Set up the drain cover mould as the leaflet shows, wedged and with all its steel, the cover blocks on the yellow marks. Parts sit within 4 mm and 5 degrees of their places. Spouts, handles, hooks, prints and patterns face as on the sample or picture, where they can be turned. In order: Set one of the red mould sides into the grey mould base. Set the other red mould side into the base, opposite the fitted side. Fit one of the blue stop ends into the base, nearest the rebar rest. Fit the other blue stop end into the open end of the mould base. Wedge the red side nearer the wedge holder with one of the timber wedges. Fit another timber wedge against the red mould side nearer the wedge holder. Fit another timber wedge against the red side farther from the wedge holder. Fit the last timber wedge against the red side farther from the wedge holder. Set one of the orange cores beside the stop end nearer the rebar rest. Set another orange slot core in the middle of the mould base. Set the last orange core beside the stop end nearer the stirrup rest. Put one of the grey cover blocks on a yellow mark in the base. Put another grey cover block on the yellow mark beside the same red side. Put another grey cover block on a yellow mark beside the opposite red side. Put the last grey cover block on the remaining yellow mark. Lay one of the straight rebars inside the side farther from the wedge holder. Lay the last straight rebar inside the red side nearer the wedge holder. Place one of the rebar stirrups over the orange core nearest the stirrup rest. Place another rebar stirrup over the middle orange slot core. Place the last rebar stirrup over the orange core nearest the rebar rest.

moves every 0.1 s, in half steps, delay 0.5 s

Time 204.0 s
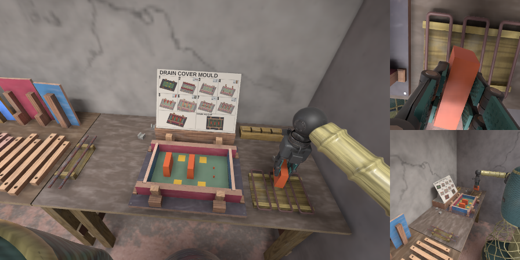C542 R581638356501600501597499476028e631593245

R402506536498490501500
R398510537500490500500
R398518534501492502500
R409530529501494502500
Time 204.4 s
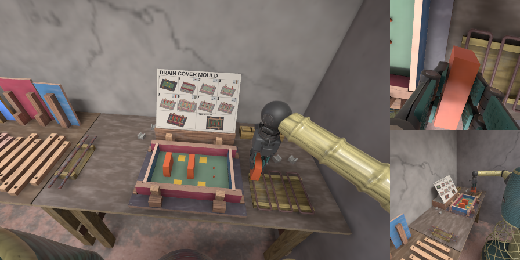C542 R562638362501600501598499482028e631585264

R425540524501494502500
R450546517
R473544511
R489534506
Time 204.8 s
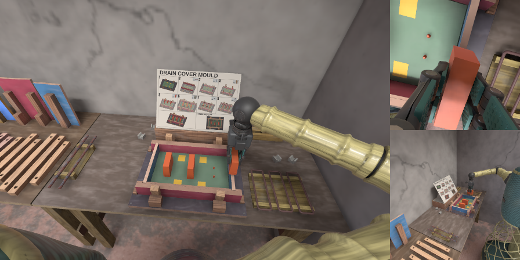C542 R539642371500600500599500489028e627575287

R496520501
R497508500
hold
hold
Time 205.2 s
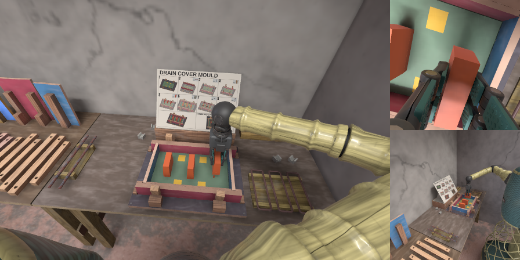C542 R530650374500600500600500491028e622570301

hold
hold
hold
R502498499
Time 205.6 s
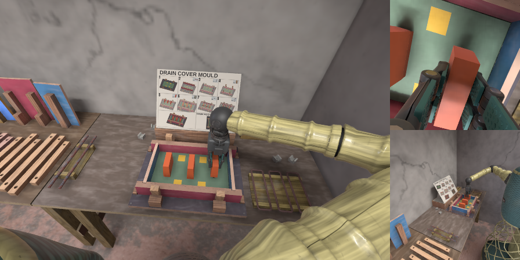C542 R529654375500600501600500491028e622570302

R504498499
hold
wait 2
R499508498
R499520498
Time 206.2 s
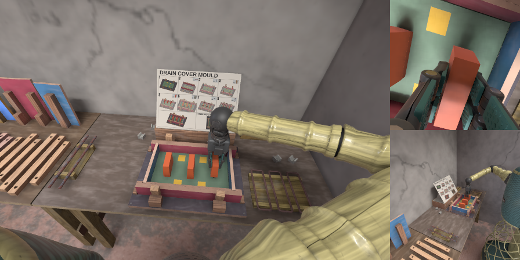C542 R529654375500600501600500491028e622570301

R499526498
R499524498
R499518498
R499512498
